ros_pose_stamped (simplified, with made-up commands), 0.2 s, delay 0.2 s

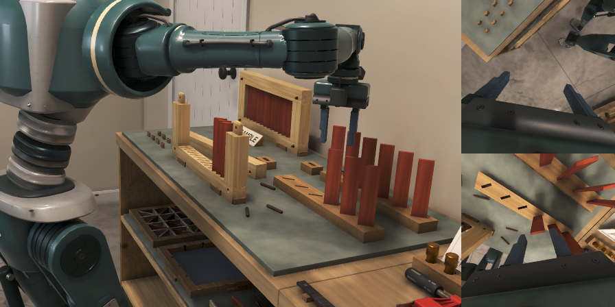R 435 -419 188, 0 0 -100, 37 -93 0, 48. L 330 363 272, 0 0 -100, -96 -27 0, 110. Base. Camera -611 -1037 484, 72 64 -27, 67 -74 4
right_pose: {position: {x: 0.4349, y: -0.4192, z: 0.1883}, orientation: {x: 0.982, y: 0.188, z: 0.001, w: 0.002}}
right_gripper: {position: 0.0478}
left_pose: {position: {x: 0.3303, y: 0.3626, z: 0.2718}, orientation: {x: 0.797, y: -0.604, z: 0.001, w: 0.001}}
left_gripper: {position: 0.1100}
base: {forward: 0.0000, left: 0.0000, turn_left: 0.000}

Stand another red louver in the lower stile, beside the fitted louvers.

right_pose: {position: {x: 0.4356, y: -0.4178, z: 0.1674}, orientation: {x: 0.981, y: 0.193, z: -0.002, w: -0.001}}
right_gripper: {position: 0.0399}
